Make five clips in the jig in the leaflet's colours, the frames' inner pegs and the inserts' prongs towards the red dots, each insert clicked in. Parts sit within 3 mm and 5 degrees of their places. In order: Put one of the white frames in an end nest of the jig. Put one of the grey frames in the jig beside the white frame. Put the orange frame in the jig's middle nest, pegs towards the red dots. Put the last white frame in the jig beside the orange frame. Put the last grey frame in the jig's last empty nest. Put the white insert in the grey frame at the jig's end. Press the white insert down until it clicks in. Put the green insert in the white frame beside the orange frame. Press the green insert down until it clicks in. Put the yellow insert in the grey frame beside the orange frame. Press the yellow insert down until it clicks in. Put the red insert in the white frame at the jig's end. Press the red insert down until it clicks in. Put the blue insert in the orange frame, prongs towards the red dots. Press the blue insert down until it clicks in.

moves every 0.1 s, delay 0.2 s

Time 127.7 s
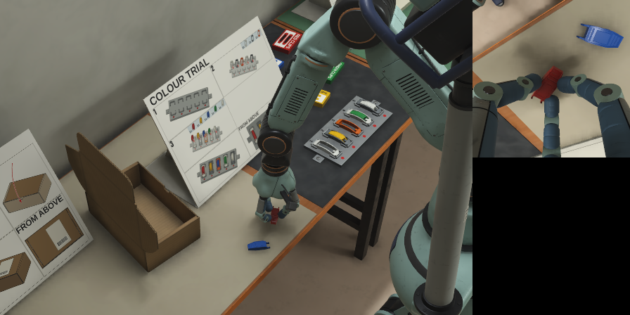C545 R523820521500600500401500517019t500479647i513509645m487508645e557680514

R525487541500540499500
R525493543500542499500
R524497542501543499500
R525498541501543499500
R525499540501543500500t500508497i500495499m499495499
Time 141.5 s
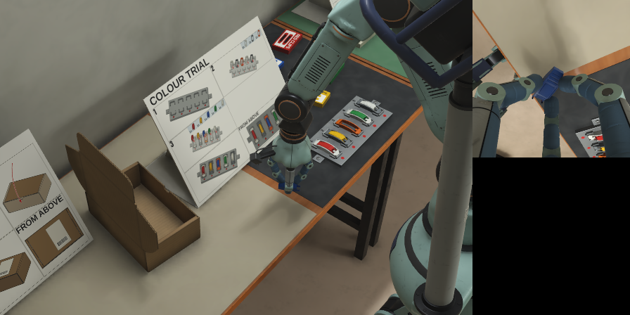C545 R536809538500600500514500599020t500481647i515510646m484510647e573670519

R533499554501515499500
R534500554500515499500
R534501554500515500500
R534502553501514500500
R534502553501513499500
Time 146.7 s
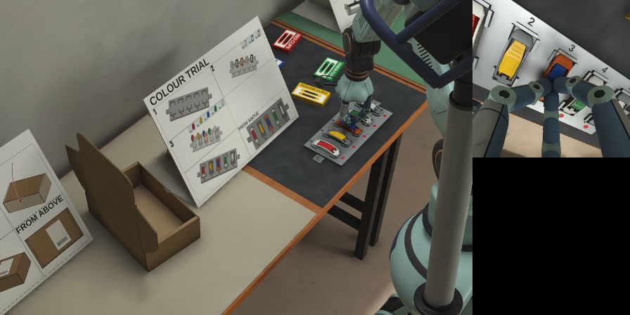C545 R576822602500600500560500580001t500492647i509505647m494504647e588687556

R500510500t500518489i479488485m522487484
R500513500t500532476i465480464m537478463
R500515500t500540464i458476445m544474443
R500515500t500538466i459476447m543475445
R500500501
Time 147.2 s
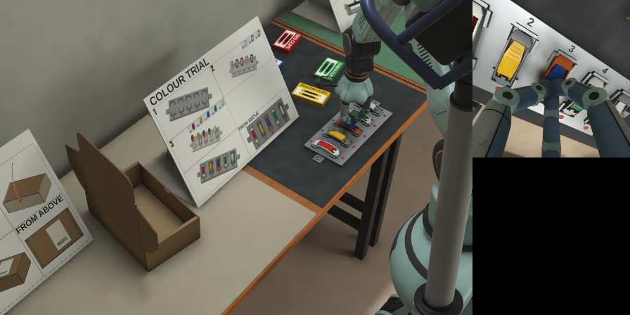C545 R576823601500600500560500580000t500495646i505503646m496503646e588688557

Ri459476448
hold
hold
hold
hold
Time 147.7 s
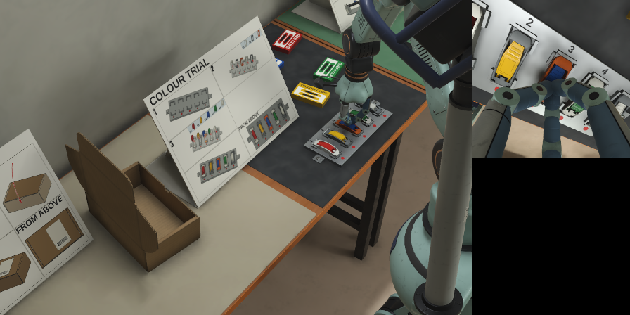C545 R576823602500600500560500580000t500495645i505503646m496504646e588688557

R500495500t500535469i461477452m541475450
R500490499t500531475i465479461m537478459
R501492499t500525481i470482470m532481469
Rt500520486i476485478m526485477
R500500501t500514490i483489486m520489485
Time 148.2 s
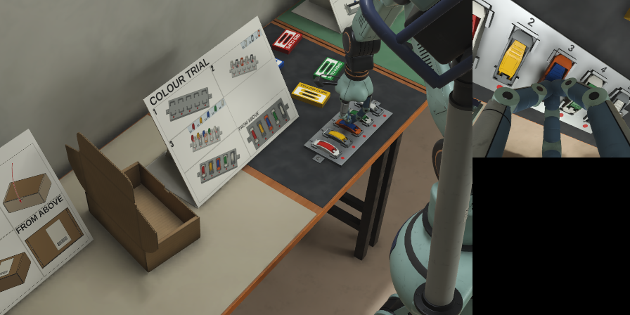C545 R576820601500600500560500580000t500495645i505503646m496504646e588686555

Rt500507494i491493492m512494492
R500497500t500503497i496496496m507497496
R500485500500504500500t500487503i510505503m492507503
R499473500500509500500t500455506i539521506m462524507
R497468502500514500500t500436501i556532502m442535502
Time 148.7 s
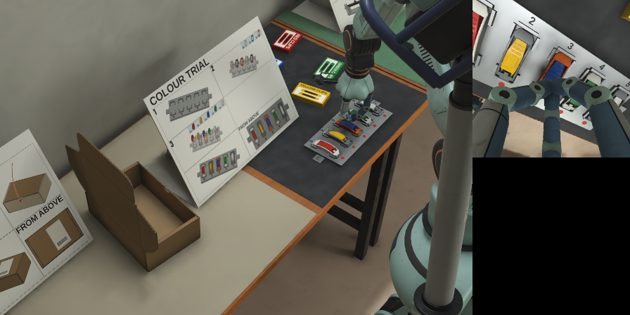C545 R576819602500600500561500579000t500492645i508503645m495504646e589684554

R494468504500520499500t500447496i548528497m449529497
R493465505500525499500t500472495i527517495m471516494
R493461505500527500500t500492497i510507496m489505495
R494467504500522500500t500499500i502502499
R495477503500514500500m499499499
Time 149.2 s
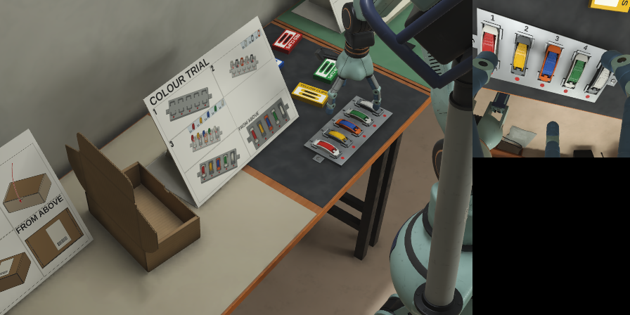C545 R574801603500600500585499553131t500425647i564535648m438538648e591675544

R497489502500506500500t500501500i499500500
R499496501m500499500
hold
Rm501499500
Rt500501501i499500500
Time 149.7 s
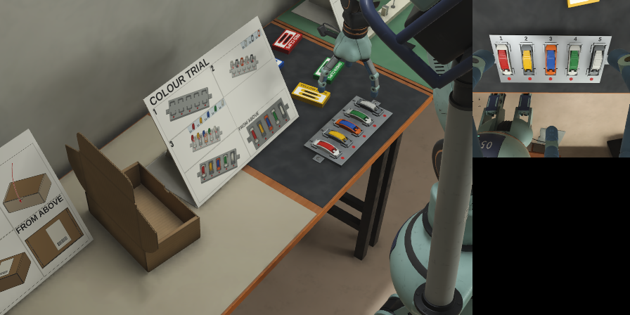C545 R572792604500600500593500537131t500426646i564536647m436538647e592673541

hold
Rt500501500
hold
hold
hold
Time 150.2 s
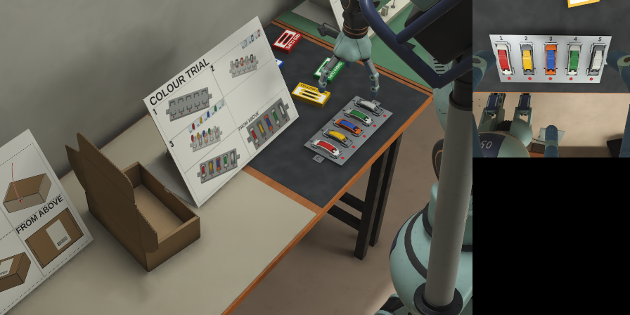C545 R572792604500600500593500537129t500428647i563536647m437537647e592673541

hold
hold
hold
hold
hold
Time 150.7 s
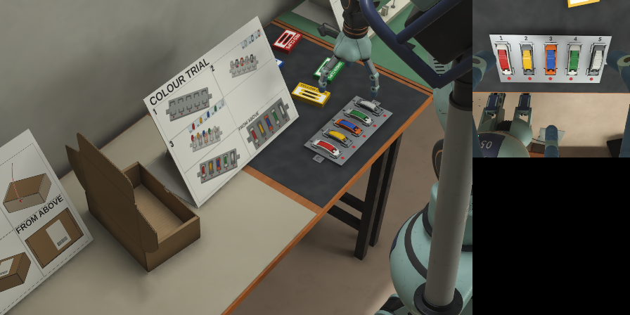C545 R572792604500600500593500537129t500428647i563536647m437537647e592673541

done
